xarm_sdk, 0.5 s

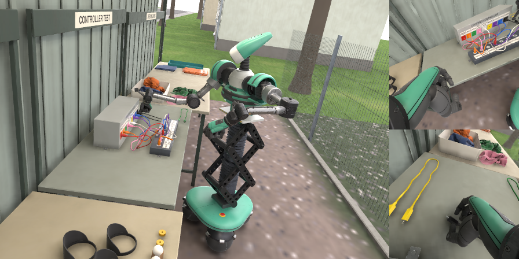R 511 -522 841, 35 -15 -92, -68 -72 -14, 14, tips 17 26 106, 17 67 108, 7 44 74, -10 40 66, -21 39 59. L 487 406 1041, -16 -25 -95, -86 51 1, 12, tips 17 -28 106, 17 -66 108, 7 -44 74, -9 -40 66, -21 -39 60. Base. Camera 1374 1583 1646, -51 -78 -36, -86 50 13
right.set_servo_cartesian([510.8, -521.8, 841.3, -171.6, -20.8, -46.3])
right.set_gripper_position(125)
right.move_thumb(17.0, 26.3, 106.2)
right.move_index(17.5, 67.1, 107.9)
right.move_middle(6.6, 43.9, 74.0)
right.move_ring(-9.7, 40.1, 66.3)
right.move_little(-21.1, 38.8, 59.5)
left.set_servo_cartesian([487.0, 406.0, 1040.6, 179.5, -17.3, -120.3])
left.set_gripper_position(107)
left.move_thumb(17.2, -27.9, 106.2)
left.move_index(17.3, -66.3, 107.5)
left.move_middle(6.6, -43.6, 74.4)
left.move_ring(-9.5, -40.3, 66.3)
left.move_little(-21.4, -38.7, 59.7)
base.move(0.0, 0.0, 0.0)

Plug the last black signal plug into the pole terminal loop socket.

right.set_servo_cartesian([510.9, -521.7, 829.2, -171.8, -20.8, -50.0])
right.set_gripper_position(123)
right.move_thumb(16.9, 26.6, 106.0)
right.move_middle(6.6, 43.2, 73.4)
right.move_ring(-9.8, 40.3, 65.8)
right.move_little(-20.9, 38.8, 59.5)
left.set_servo_cartesian([487.0, 405.8, 1040.7, 179.5, -17.3, -120.3])
left.move_thumb(17.4, -27.5, 106.1)
left.move_index(17.9, -66.4, 107.3)
left.move_middle(6.6, -43.7, 74.6)
left.move_ring(-9.5, -40.4, 65.8)
left.move_little(-21.2, -39.2, 59.5)
base.move(0.2, 0.0, 0.0)
